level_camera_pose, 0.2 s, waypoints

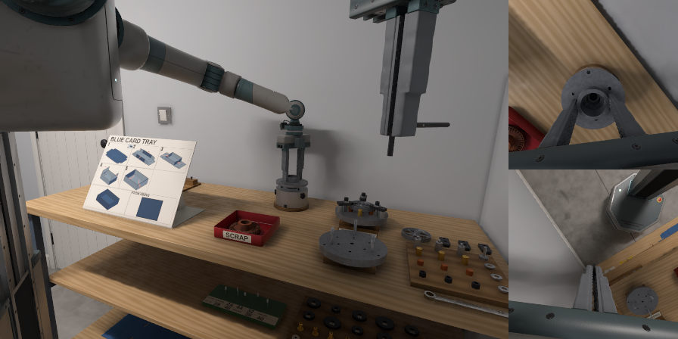R 156 19 318, 0 100 0, -42 0 91, 4. L 152 273 1105, 0 100 0, 85 0 53, 58. Base. Camera 390, 0 21 98, 100 -1 0
R539505330500600500458500591004 L538568526500600500585500553058 B500500500

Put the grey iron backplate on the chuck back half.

R539505329500600500458500591000 L538568526500600500585500553048
